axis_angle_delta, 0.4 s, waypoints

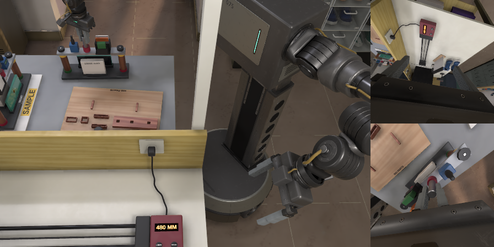R 456 -550 205, 1 0 -100, 43 -90 0, 19. L 497 456 468, 47 -33 -82, 57 82 0, 110. Base. Camera 867 605 1226, -38 -44 -81, -79 61 4

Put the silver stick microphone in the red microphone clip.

right position: 0.0 -0.1 -0.1; rotation: -0.25 0.97 0.01 0.5; gripper: 3.0
left position: 0.2 -0.2 0.0; rotation: 0.70 0.72 0.01 0.1
base: 0.0 0.0 0.0
